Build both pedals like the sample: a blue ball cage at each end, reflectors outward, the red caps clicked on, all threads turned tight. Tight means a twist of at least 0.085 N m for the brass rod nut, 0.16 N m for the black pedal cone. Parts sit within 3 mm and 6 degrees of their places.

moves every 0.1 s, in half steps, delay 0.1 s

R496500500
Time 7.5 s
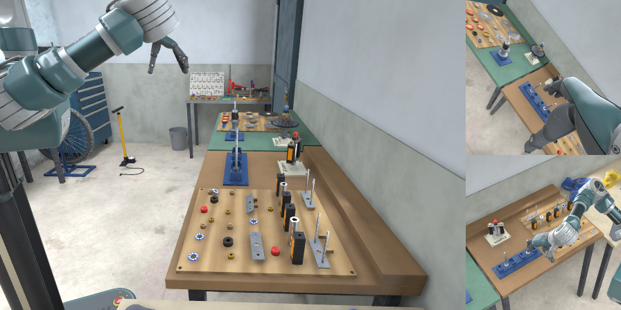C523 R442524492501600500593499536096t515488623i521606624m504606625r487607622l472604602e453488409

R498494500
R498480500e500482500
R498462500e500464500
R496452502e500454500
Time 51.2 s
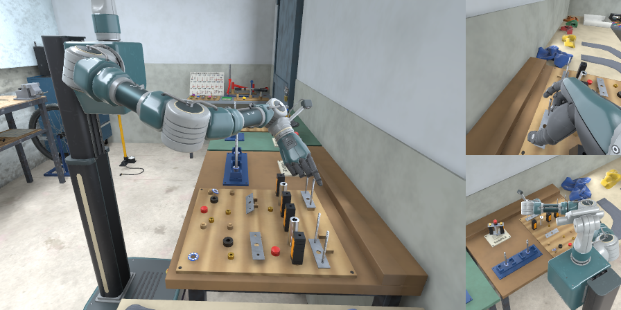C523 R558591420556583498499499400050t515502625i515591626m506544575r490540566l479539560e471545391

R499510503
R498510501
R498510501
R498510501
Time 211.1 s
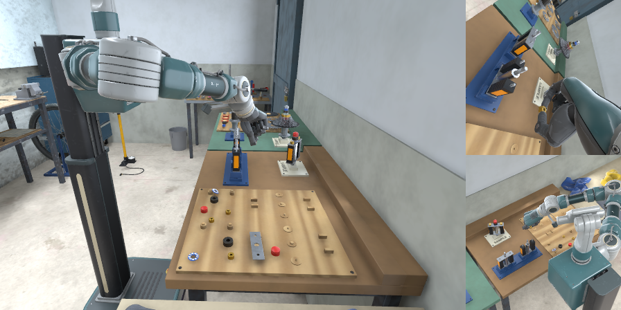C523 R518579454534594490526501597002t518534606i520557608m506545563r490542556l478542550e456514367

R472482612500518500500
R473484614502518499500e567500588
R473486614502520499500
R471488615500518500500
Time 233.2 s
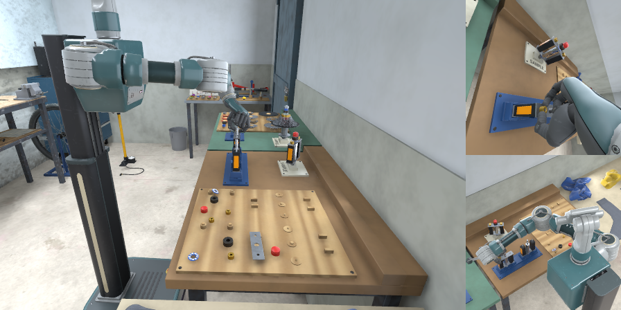C523 R504588510485594468590499456003t518534606i518560608m507543564r491541557l478541552e482527455

R497500499502384499500t500499500e506556389
R497498499502384499500e502540385
R499498498501384497500i500501500m500500501r500500501l500499501
R500500500499386498500m500500503r500500502l501499502
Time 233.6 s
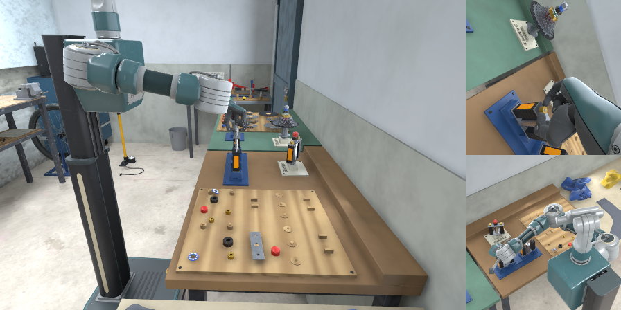C523 R504588510513594468593500536006t518532607i518562608m507543564r491541557l478542552e484537434

R498500501500418500500l500500501e497476418
R498500501503462501500m500500505r499500504l500500502
Rm500500506r499499504
Rm499500505r500500504
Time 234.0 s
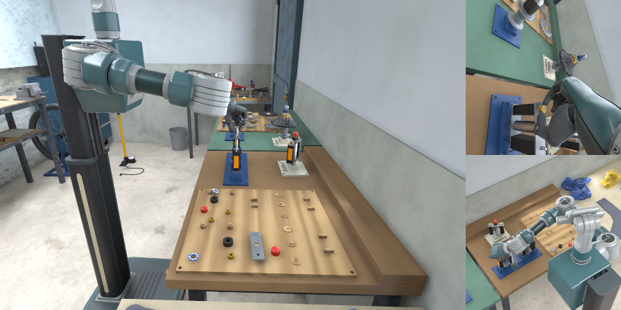C523 R505588510529593480558500581006t518532606i518563608m507543568r490541560l478541554e484533418

Rt499501500i500498499m499500504r500500505l501498505
R498500501498504501500t499505500i500494500
R497502503498512501500
R496502506498544501500t500502500i501495500
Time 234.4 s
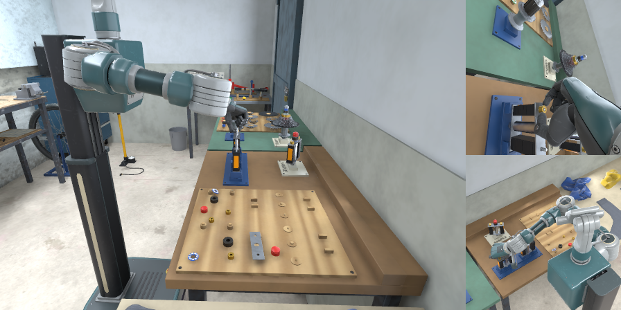C523 R505588510528594480559500581004t517533606i518561608m506543573r490540566l479539559e484533418

R497502503498586501500t501501498i501497497r500500499e502526585
R497502503499614498500t501506496i501493495m500500498r500500497l500501498
R499500503499622498500t502511494i502491494m500500497l501500497e488532618
R496498502497620499500m500500497r500500497l501500497e485516610
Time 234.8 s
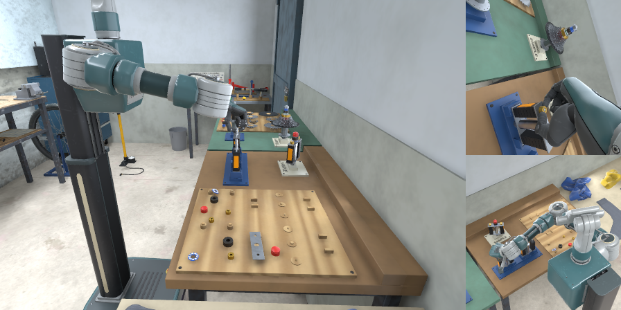C523 R505588510514594468591500541002t517534606i518558607m506543573r490540565l479539559e484538432

R495498503498616501500t502512494i502490495m500500497r500500497l501501497e492462603
R495500503497614499500m500500497r500500497l501500497e496410601
R499498503497618499500m501500497r500500497l500500498e489400595
R499496503499596498500m501500497r500500497l500500498e484430571
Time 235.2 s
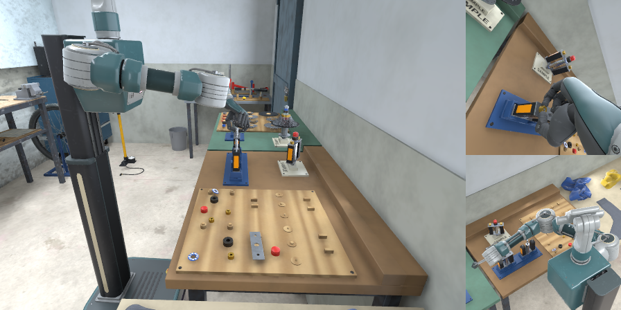C523 R503588509487594468592499461001t517535606i519558607m506543569r490540561l479540555e482532453

R499496503500552500500
Ri501489494m500500497r500501498l500501498
hold
hold
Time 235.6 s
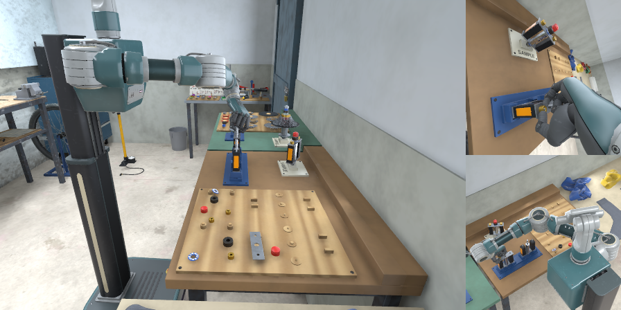C523 R503588510475594476566498425000t517536606i518559608m507543566r490540558l479540553e480523462

Rm500501499r500501499l500501499
R496498502500498500500t502508496i502491495
R498500501500484500500t501503499i501497499
R498500501500464500500t500499500i500501500m500499501r500499501l500499501e507508477
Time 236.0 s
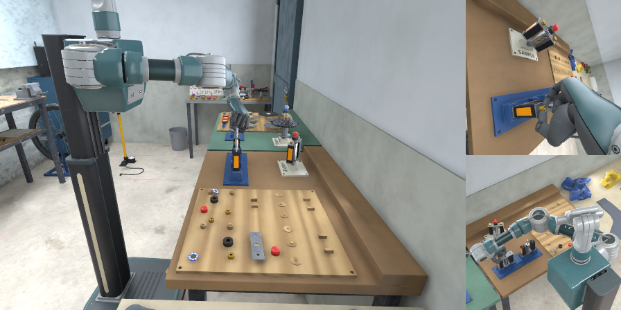C523 R503588510475594476567499426001t517536606i518559608m507544564r490541557l478541551e480523462

R500500500500432500500t500498500e514524454
R499500498500404500500t500498501i500502500e517544428
R499500498502388499500t500497501i500502500e518544410
R499500498503384501500e513548399
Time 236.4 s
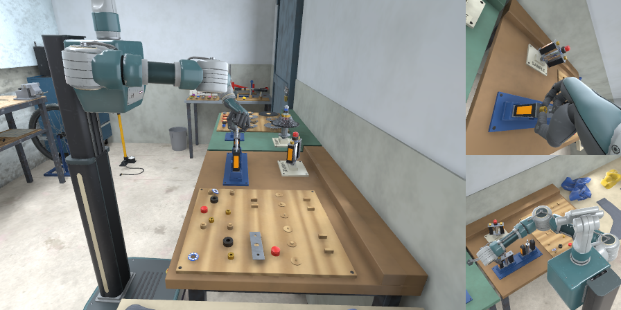C523 R504588510487593467592499462003t518533606i518560608m507543564r491540558l478540552e482528454

R499500498500384500500i499502500e504556390
R499500498500386500500t499500499
R497500499502386499500t500501499
R497498499502392499500i500499500
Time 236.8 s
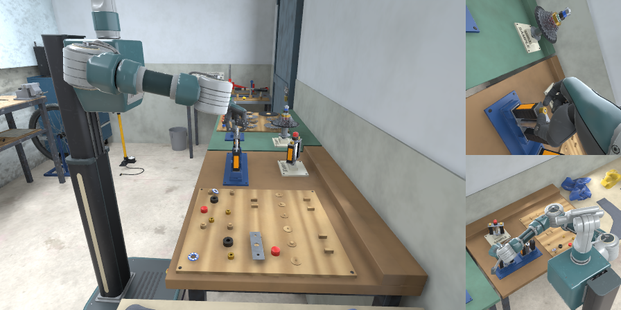C523 R505588510515593467591500542007t517531607i518563608m507543564r491540558l478540552e484536433

R497500499502430499500i500499500
R498500501502472499500i500500499m500500502r500500502l501500502
R497502503501494502500m500500506r500499503l500500503
R499500503t500499500m500500506r499501504l500499503
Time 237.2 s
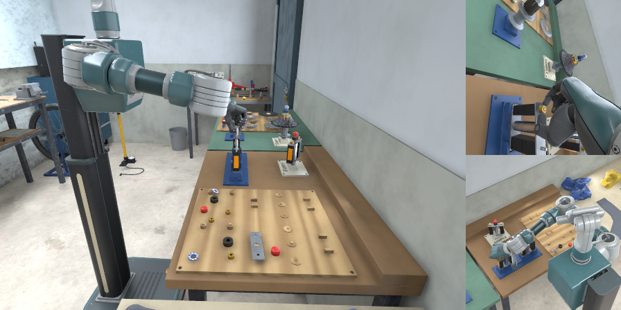C523 R505588510529593479558500581006t517532606i518562608m507543565r491540558l478540553e484533418

Rm499501506r500500504l500500502
R498500501500502500500t500502500i500498500m499501505r500500505l501499505
R498500501500508500500t500505500i500495500
R496502502500520500500t500504500
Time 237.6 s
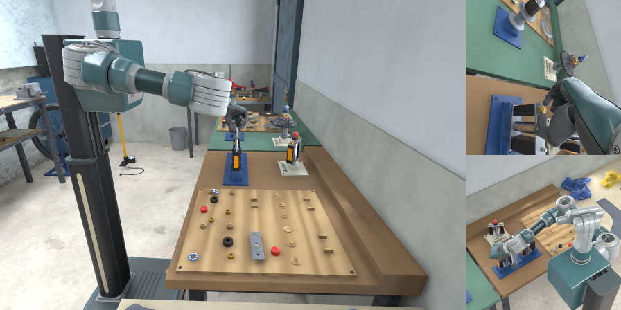C523 R505588510529594480558500581006t517532606i518563608m506543573r490540564l478539557e484533418

R497502503500556500500t500503500i501495500
R499502503498596501500t500500499i500498499l500500499e503524591
R497500503498618501500t501504497i501494497m500500497r500500498l500500498
R497500503497622499500t502509494i502491494r500500497l501500497
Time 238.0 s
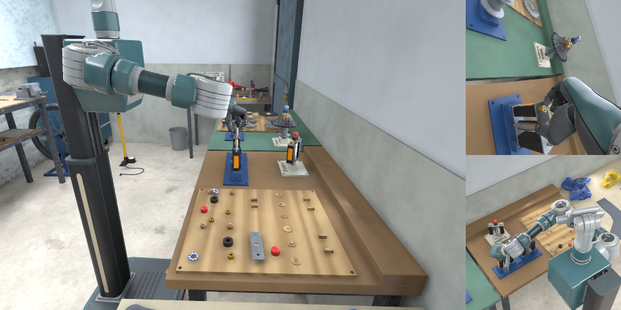C523 R505588510519594471584500554002t517534607i518559608m506543574r490540566l479539560e484537428

R496500502497618499500t502510495m500500497r500500497e487502610
R495498503497614499500t502512495i502490495m500500497r500500497l501501497e495438599
R496498502497616499500m500500497r500500497e495400595
R498498501497616499500m500500497r500500497l500500498e487408590
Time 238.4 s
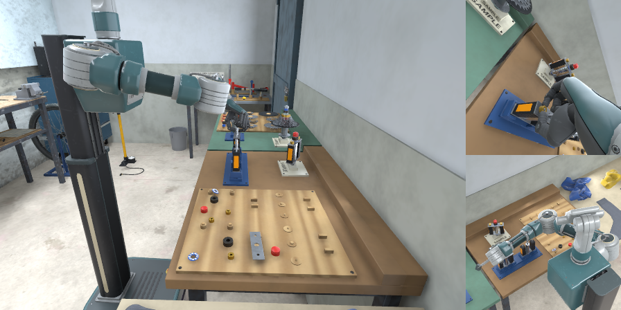C523 R504588509491594466597500474001t517535605i519558607m506544570r490540563l479539556e482536450

R499496503499584498500m500500497r500500497l500500498e486446564
R499496503500538500500
Ri502488493m500500497r500501497l500501498
hold
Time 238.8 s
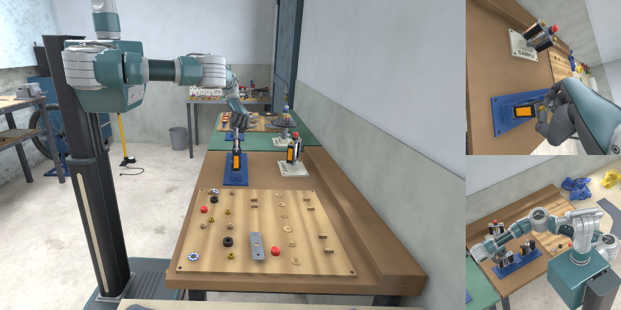C523 R503588510475594476566498425000t517536606i519559608m506544567r491540559l479540554e480523462

Rt502509495i501490494
R498500501500488500500t500504498i499495497m500500501r500500501
R498500501500470500500t499500500i499500500r500499501l500499501e506506484
R498500501502438499500t500499500i500501500e513522461
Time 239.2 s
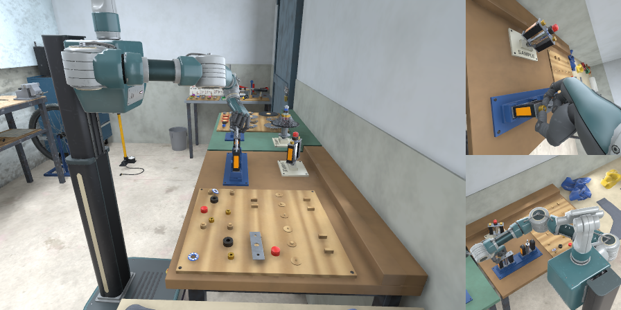C523 R503588510476594475568498427000t518536606i520559608m506544565r491541557l479540552e480523462

R499500498503408501500t500498500i500502500e517542433
R499500498501390502500t500497500i500502499e518542415
R499500498500386500500i500502500e514546401
R497500499502384499500i500502500e506556389
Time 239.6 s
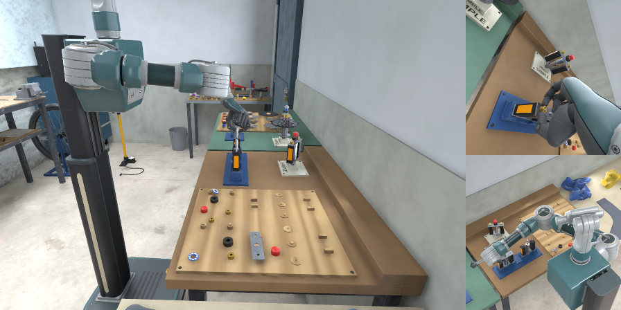C523 R504588510492594466597500477004t518533606i519561608m506544566r491540558l479539553e483529450

R499500498502384499500e502538385
R499500498499384498500m500500501r500500501l500500501
R497498499499388498500i499500500m500500502r500500502
R497498499502422499500m500500502l500500501
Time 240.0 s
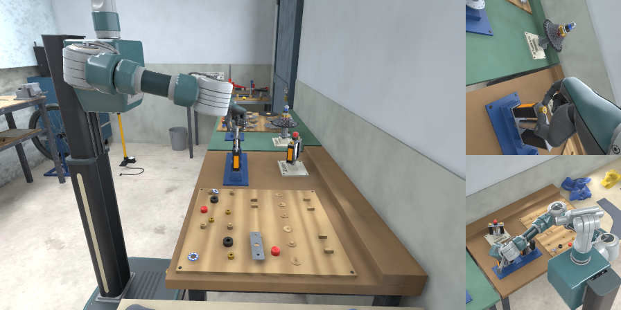C523 R505588510520593470583500556007t517532606i519563608m506544566r491540559l478539553e484536428

R498500501503466501500m500500504r500500503l501500502
R499502503m500500505r499501503l501499502
Rm500500505r499501503l501499503
Rt500501500i499498500m500500504r500500504l500500504
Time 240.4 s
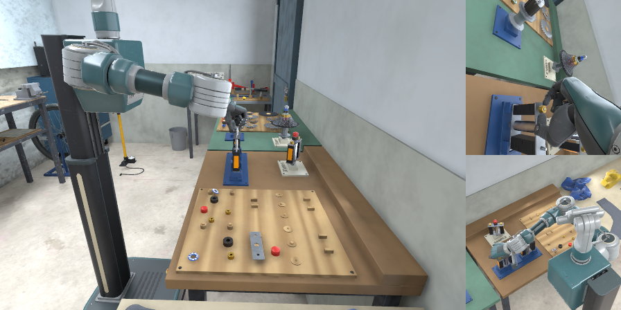C523 R505588510529593480558500581007t517532606i518563608m506543570r491540562l479539556e484534418

R498500501500506500500t500505500i500495500
R497502503498514501500i500495500r500500502e503498516
R497502503498548501500i501494500
R499502503498588501500t501500499i501497498
